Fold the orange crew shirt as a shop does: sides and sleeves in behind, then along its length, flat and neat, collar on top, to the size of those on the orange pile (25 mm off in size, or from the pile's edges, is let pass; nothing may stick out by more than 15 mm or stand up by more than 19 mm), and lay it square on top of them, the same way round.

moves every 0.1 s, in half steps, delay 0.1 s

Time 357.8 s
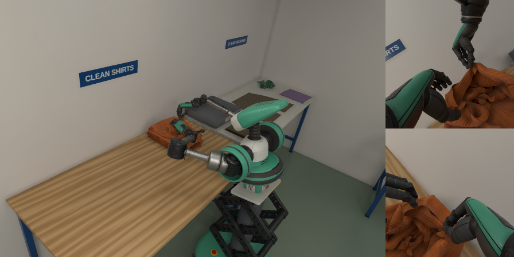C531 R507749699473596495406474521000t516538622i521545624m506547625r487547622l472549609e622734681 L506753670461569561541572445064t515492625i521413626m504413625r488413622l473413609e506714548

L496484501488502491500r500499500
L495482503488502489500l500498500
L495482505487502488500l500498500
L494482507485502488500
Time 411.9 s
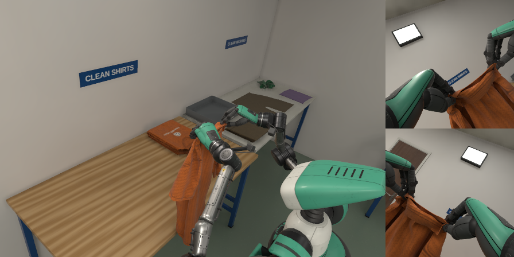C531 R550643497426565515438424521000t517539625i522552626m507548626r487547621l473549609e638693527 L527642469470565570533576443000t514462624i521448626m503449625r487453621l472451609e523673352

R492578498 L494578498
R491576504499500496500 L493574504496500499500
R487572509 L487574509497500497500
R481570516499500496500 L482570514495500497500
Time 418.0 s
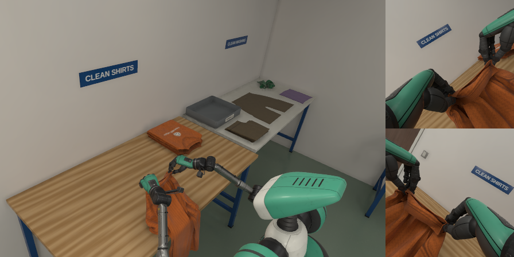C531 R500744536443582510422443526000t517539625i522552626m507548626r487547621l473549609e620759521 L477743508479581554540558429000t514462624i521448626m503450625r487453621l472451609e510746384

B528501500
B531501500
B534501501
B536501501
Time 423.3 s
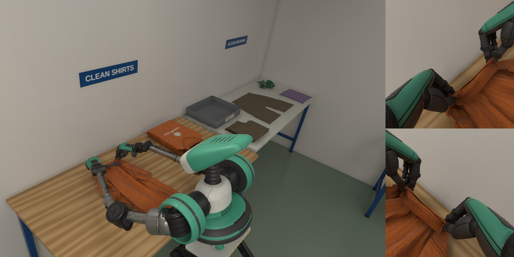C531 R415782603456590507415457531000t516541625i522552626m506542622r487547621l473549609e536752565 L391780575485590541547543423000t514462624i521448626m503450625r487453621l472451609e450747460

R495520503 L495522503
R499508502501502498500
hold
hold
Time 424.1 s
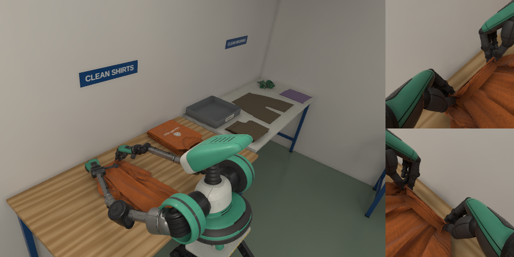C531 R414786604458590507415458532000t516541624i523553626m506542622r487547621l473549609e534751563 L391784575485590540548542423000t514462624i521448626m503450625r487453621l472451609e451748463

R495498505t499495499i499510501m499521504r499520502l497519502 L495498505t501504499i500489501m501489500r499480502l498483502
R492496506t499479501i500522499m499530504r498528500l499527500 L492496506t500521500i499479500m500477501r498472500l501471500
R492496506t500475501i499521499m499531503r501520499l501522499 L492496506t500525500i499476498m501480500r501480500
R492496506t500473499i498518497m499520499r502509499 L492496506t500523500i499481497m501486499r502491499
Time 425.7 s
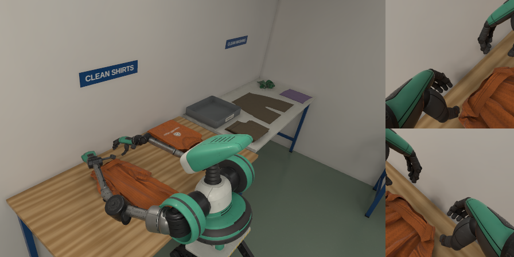C531 R416770607462592507413462532048t515515624i521578625m504578625r488578622l473581609e533745567 L387769573486592536549538421047t515485624i521422626m504422625r488422621l473420609e448740463

R530446497498500491500 L507448473493500496500
R536446495499500489500e522486526 L511446466490500497500
R541442492497500487500e522484526 L516444461488500497500
R549440488497500487500e524486527 L520442454487500495500
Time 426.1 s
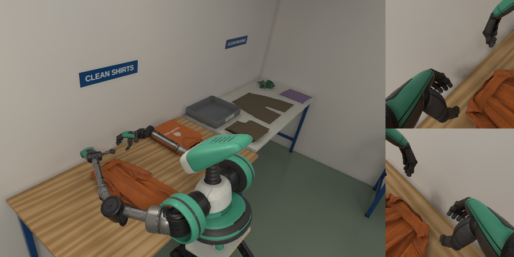C531 R422760607468595506411468533048t515515624i521578625m504578625r488578622l473581609e537743571 L389758566487595530550532419047t515485624i521422626m504422625r488422621l473420609e445736458

R555440485497500487500 L526444449487500495500
R561442481498500485500 L531444444487500495500
R566446476498498485500 L536448441485502494500
R569452472496498484500 L539454438486502492500
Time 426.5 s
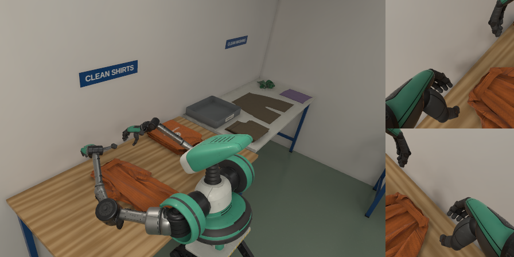C531 R434748604477597505409477534048t515515624i521578625m504578625r488578622l473581609e542741576 L395747555490597522551524417047t515485624i521422626m504422625r488422621l473420609e442732450

R571456473496498484500 L541458436486502492500e489478454
R572462471496498484500 L543464437487500495500
R570466469497498487500 L543470437487502495500
R568474470497498487500 L543476439487502493500
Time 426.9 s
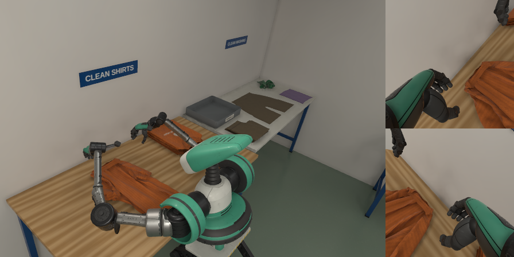C531 R449740598487599503407486534048t515515624i521578625m504578625r488578622l473581609e548740581 L403740542493599513552514416047t515485624i521422626m504422625r488422621l473420609e440729441

R563478471495500486500 L542480443487502493500
R561484472495500486500 L541484447487502493500
R557486471497498489500 L538488450489502495500
R555492473497498489500 L537492452489500495500
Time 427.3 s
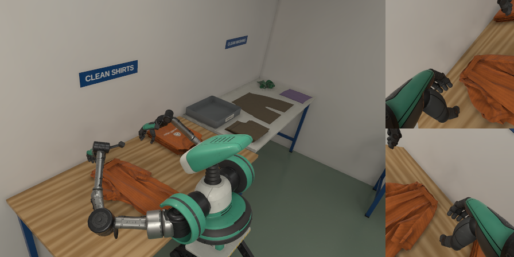C531 R462736593494600502406494534048t515515624i521578625m504578625r488578622l473581609e554740583 L411736530498600505551505414047t515485624i521422626m504422625r488422621l473420609e439727432

R548492475497498489500 L534494457491500496500
R531496485 L522496473
hold
L501500498
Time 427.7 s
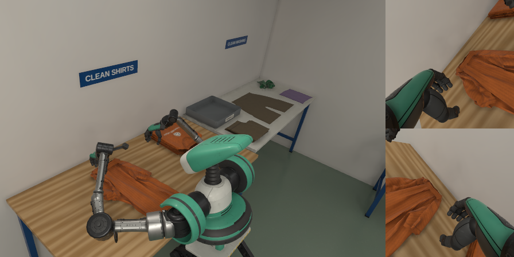C531 R470735589500600500406500533048t515515624i521578625m504578625r488578622l473581609e558740585 L416735523499600500551501414047t515485624i521422626m504422625r488422621l473420609e440727427

hold
R500498500
hold
hold
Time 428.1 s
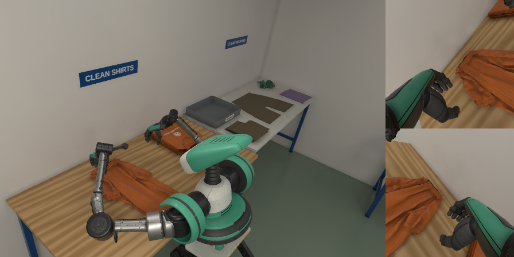C531 R470735589500600500406500533048t515515624i521578625m504578625r488578622l473581609e558740585 L416735523500600500551500414047t515485624i521422626m504422625r488422621l473420609e440727427

R501498498
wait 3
R491508502502494499500 L498508508498506501500
R481518503505490497500 L494516515497512503500
R472526503505486497500 L490524522497514505500
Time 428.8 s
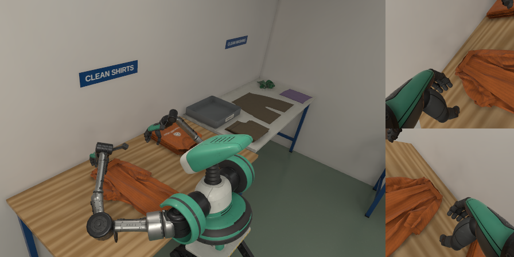C531 R469736589501600501405500531048t515515624i521578625m504578625r488578622l473581609e557740585 L416736524499600499549500413047t515485624i521422626m504422625r488422621l473420609e440727427

R470526503507484498500 L490526524498514508500
R468528504509482496500 L492530525498516508500e500504515
R466532504509482496500 L491532527497520510500e500504515
R462534503509480496500 L488534530496522509500
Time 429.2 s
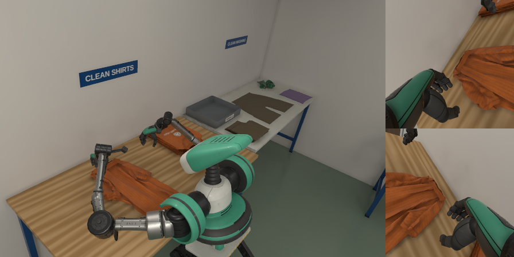C531 R463741590503600506402502520048t515515624i521578625m504578625r488578622l473581609e555741583 L414741529494600497539500408047t515485624i521422626m504422625r488422621l473420609e440728430

R458540504511478497500 L487540534497522512500
R453542504511476497500 L485542535497522512500
R453544504513474497500 L485544535497524512500
R451546504513474497500 L484542537499526512500
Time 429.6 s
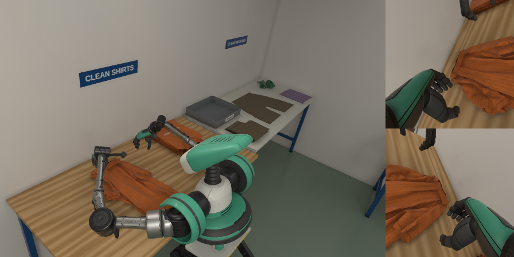C531 R454750591505599514400505504048t515515624i521578625m504578625r488578622l473581609e550741581 L411750536486599496524499403047t515485624i521422626m504422625r488422621l473420609e440730435

R451546506513474499500 L484546539500528515500
R451546506513472499500 L484546539500528515500
R453544504515472500500 L484544537500526515500
R456544503515474500500 L487542536501524513500
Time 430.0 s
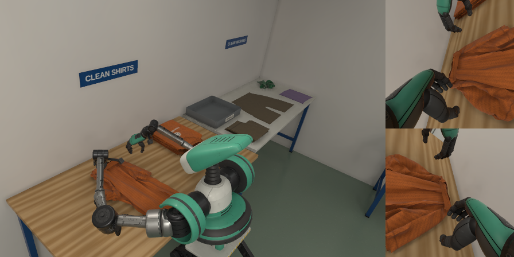C531 R444759592503597524401507485048t515515624i521578625m504578625r488578622l473581609e544741577 L407759544477597499505500400047t515485624i521422626m504422625r488422621l473420609e441733441

R458540504512476501500 L488540532501522513500
R462538505512478503500 L488536530501520511500
R464534503510480503500 L487532528501520511500
R468532504510482503500 L490530524502518509500
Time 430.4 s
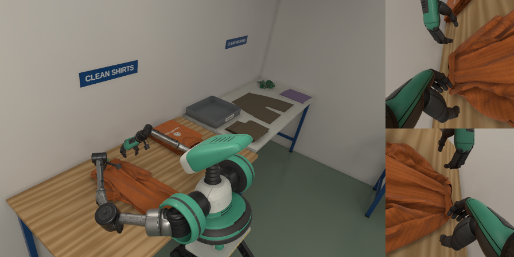C531 R436767593498595532405509469048t515515624i521578625m504578625r488578622l473581609e538740573 L404767550469595503489500401047t515485624i521422626m504422625r488422621l473420609e442736447

R470526503510484503500 L490528522502516509500
R475524502508484502500 L491526520502514509500
R477522502508486502500 L493522519502514507500
R487514503 L495512511
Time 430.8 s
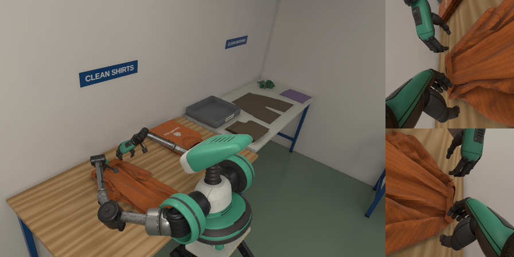C531 R430773594494593537409510459048t515515624i521578625m504578625r488578622l473581609e533739569 L402773555464593508478499403047t515485624i521422626m504422625r488422621l473420609e444738451

hold
R500498500500500500500
hold
hold
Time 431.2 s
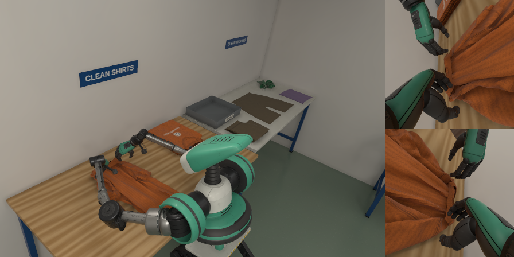C531 R428774594493592538410511457048t515515624i521578625m504578625r488578622l473581609e532739568 L401774556464593509475500403047t515485624i521422626m504422625r488422621l473420609e444739453

hold
hold
R502500501
hold
hold
R500500500
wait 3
R501506498 L501506502t500495500i500505500m500505500r500504500l500504500
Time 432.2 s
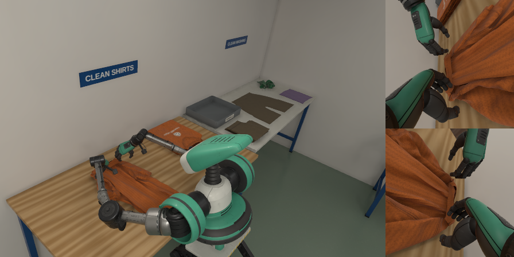C531 R428775595493592538410511457048t515515624i521578625m504578625r488578622l473581609e532739568 L401774556464593509475500403047t515485624i521422626m504422625r488422621l473420609e444739453

R503516497499500502500 L501514504
R503526495499500504500 L500522508t500499500i500501500m500500501l500504500
R503528495499500504500 L497526510t501492499i500504499m500501499
R502528492499500504500 L500528508t500499500i500501500m500501500
